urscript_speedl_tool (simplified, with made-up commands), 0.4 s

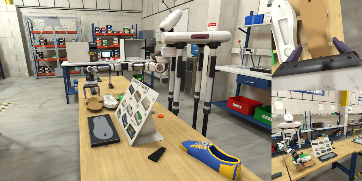R -373 437 1366, 18 89 -43, -93 1 -37, 104. Base. Camera 513, 0 28 96, 100 1 0

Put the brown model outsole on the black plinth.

speedl(in_tool([-0.003, 0.000, 0.008, 0.01, -0.01, -0.01]), a=5)
rq_move(14)
set_base([0.000, 0.000, 0.000])
